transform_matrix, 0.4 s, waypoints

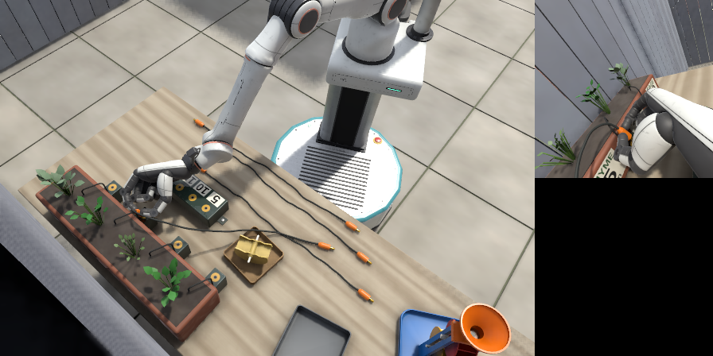R 775 -513 86, 91 -11 -40, -13 -99 -1, 0, tips 25 51 154, 26 80 156, 9 64 88, -14 61 79, -32 60 72. Base. Camera 1199 -40 1086, -53 -13 -83, -26 96 1
matrix: 0.392 -0.125 0.911 0.775 -0.059 -0.992 -0.111 -0.513 0.918 -0.011 -0.396 0.086; gripper: 0.000; thumb: 0.025 0.051 0.154; index: 0.026 0.080 0.156; middle: 0.009 0.064 0.088; ring: -0.014 0.061 0.079; little: -0.032 0.060 0.072
base: 0.000 0.000 0.000

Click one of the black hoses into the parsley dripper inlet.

matrix: 0.437 -0.123 0.891 0.769 -0.066 -0.992 -0.105 -0.513 0.897 -0.012 -0.442 0.078; thumb: 0.027 0.075 0.142; index: 0.031 0.058 0.141; little: -0.032 0.060 0.071
base: 0.000 -0.001 0.000
